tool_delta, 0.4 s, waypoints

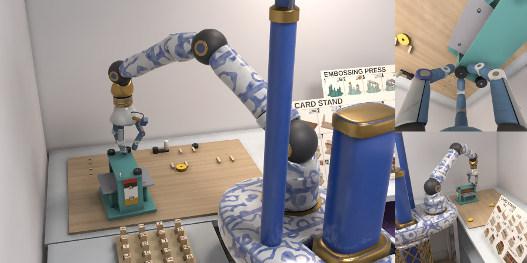R -235 773 1532, 1 100 0, -94 1 -33, 28, tips 0 -22 147, 19 11 146, -19 11 147. Base. Camera 935, 0 43 91, 100 1 0

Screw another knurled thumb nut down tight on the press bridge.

R501500499499500392501t500501500i500500500m500499500 B500500500
